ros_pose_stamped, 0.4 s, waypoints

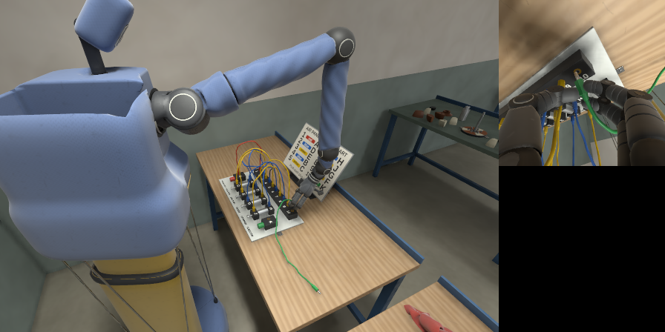R 228 -661 945, -1 49 -87, -94 29 17, 3, tips 0 -15 159, 15 11 160, -15 10 161. Base. Camera -715 -431 1847, 82 -1 -57, -3 -100 -2
pose: {position: {x: 0.2276, y: -0.6612, z: 0.9447}, orientation: {x: -0.559, y: 0.789, z: 0.210, w: 0.145}}
gripper: {position: 0.0031}
thumb: {thumb_x: 0.0000, thumb_y: -0.0151, thumb_z: 0.1592}
index: {index_x: 0.0152, index_y: 0.0109, index_z: 0.1605}
middle: {middle_x: -0.0152, middle_y: 0.0101, middle_z: 0.1606}
base: {forward: 0.0000, left: 0.0000, turn_left: 0.000}

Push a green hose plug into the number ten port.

pose: {position: {x: 0.2310, y: -0.6587, z: 0.9373}, orientation: {x: -0.514, y: 0.753, z: 0.368, w: 0.181}}
gripper: {position: 0.0000}
thumb: {thumb_x: 0.0000, thumb_y: -0.0136, thumb_z: 0.1585}
index: {index_x: 0.0152, index_y: 0.0084, index_z: 0.1600}
middle: {middle_x: -0.0152, middle_y: 0.0087, middle_z: 0.1594}
base: {forward: 0.0001, left: -0.0003, turn_left: 0.000}
